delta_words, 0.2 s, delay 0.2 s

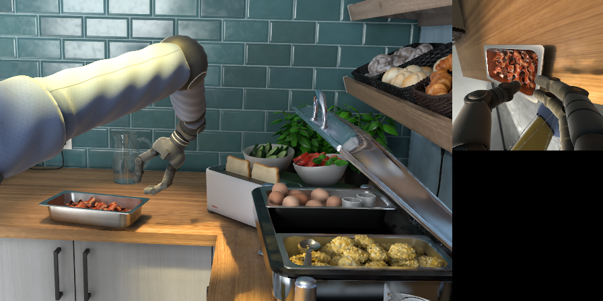R -250 472 1702, -60 79 13, 77 61 -19, 26, tips 0 -25 176, 15 23 178, -15 23 178. Camera 612, 1 21 98, 100 -2 0

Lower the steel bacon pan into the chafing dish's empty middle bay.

R left 1 down 6 away 1 tipaway 0 open 2t500499500i500502500m500501500
